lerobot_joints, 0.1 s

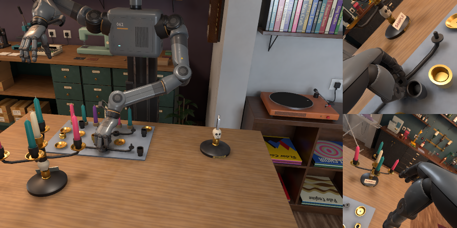R joints 49 118 -47 139 73 -41 66, 522 -299 1254, 15 13 -98, 99 -8 14, 96, tips 17 -13 122, 29 106 123, 6 107 125, -18 107 121. L joints 41 21 -68 80 14 -55 62, 595 -34 886, 0 -1 -100, -97 26 0, 22, tips 16 -25 123, 25 -63 125, 6 -64 124, -13 -40 64. Torso joints 797. Camera 1568 350 1557, -89 -8 -44, -11 99 3
{"right_j1.pos": 48.9, "right_j2.pos": 118.1, "right_j3.pos": -46.7, "right_j4.pos": 139.0, "right_j5.pos": 72.9, "right_j6.pos": -41.2, "right_j7.pos": 66.1, "right_grip.pos": 100, "right_thumb_x.pos": 16.9, "right_thumb_y.pos": -12.7, "right_thumb_z.pos": 121.9, "right_index_x.pos": 29.1, "right_index_y.pos": 106.0, "right_index_z.pos": 123.5, "right_middle_x.pos": 5.6, "right_middle_y.pos": 107.0, "right_middle_z.pos": 124.6, "right_ring_x.pos": -18.0, "right_ring_y.pos": 106.8, "right_ring_z.pos": 121.1, "left_j1.pos": 41.0, "left_j2.pos": 21.4, "left_j3.pos": -68.3, "left_j4.pos": 79.6, "left_j5.pos": 13.8, "left_j6.pos": -55.3, "left_j7.pos": 62.3, "left_grip.pos": 23, "left_thumb_x.pos": 16.0, "left_thumb_y.pos": -24.6, "left_thumb_z.pos": 123.4, "left_index_x.pos": 25.0, "left_index_y.pos": -63.3, "left_index_z.pos": 125.1, "left_middle_x.pos": 5.6, "left_middle_y.pos": -63.5, "left_middle_z.pos": 124.3, "left_ring_x.pos": -13.2, "left_ring_y.pos": -40.3, "left_ring_z.pos": 64.5, "t1.pos": 796.6}

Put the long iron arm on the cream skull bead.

{"right_j1.pos": 48.9, "right_j2.pos": 118.1, "right_j3.pos": -46.7, "right_j4.pos": 139.0, "right_j5.pos": 72.8, "right_j6.pos": -41.3, "right_j7.pos": 66.1, "right_grip.pos": 100, "right_thumb_x.pos": 16.8, "right_thumb_y.pos": -12.7, "right_thumb_z.pos": 121.9, "right_index_x.pos": 29.1, "right_index_y.pos": 105.9, "right_index_z.pos": 123.5, "right_middle_x.pos": 5.6, "right_middle_y.pos": 107.0, "right_middle_z.pos": 124.6, "right_ring_x.pos": -18.0, "right_ring_y.pos": 106.8, "right_ring_z.pos": 121.1, "left_j1.pos": 41.1, "left_j2.pos": 21.9, "left_j3.pos": -68.0, "left_j4.pos": 80.6, "left_j5.pos": 14.2, "left_j6.pos": -55.9, "left_j7.pos": 62.0, "left_grip.pos": 8, "left_thumb_x.pos": 17.7, "left_thumb_y.pos": -39.8, "left_thumb_z.pos": 119.8, "left_index_x.pos": 24.2, "left_index_y.pos": -55.2, "left_index_z.pos": 122.9, "left_middle_x.pos": 5.6, "left_middle_y.pos": -58.1, "left_middle_z.pos": 122.7, "left_ring_x.pos": -13.2, "left_ring_y.pos": -40.3, "left_ring_z.pos": 61.5, "t1.pos": 796.7}
